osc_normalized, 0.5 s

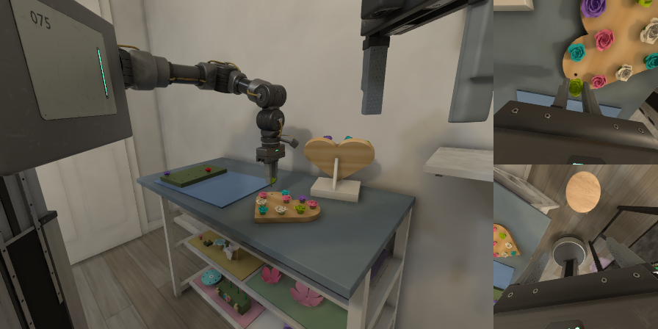R 574 -234 337, 0 0 -100, 0 -100 0, 110. L 522 332 77, 0 0 -100, -70 -71 0, 23. Camera 411 -453 345, 3 97 -26, 100 -4 -5

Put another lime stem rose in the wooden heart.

[0.000, 0.000, 0.000, 0.000, 0.000, 0.000, -1.00, 0.011, -0.007, -0.090, 0.000, 0.000, 0.000, 0.59]
